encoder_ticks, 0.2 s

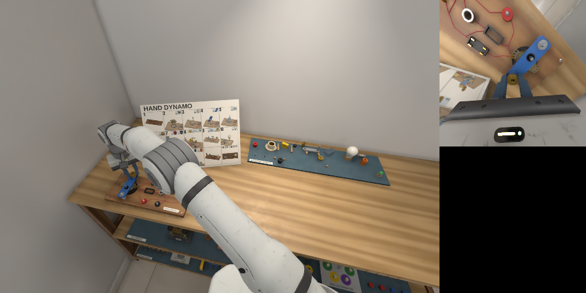R joints -61 65 49 0 66 -164, 414 640 64, 0 0 -100, -71 71 0, 24. Torso joints 556. Base. Camera 3 169 730, 69 16 -71, 23 -97 0
1354,2786,2604,2050,2804,181,24,556,0,0,2048

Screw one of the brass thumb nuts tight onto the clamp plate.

1354,2785,2604,2051,2804,419,0,556,0,0,2048
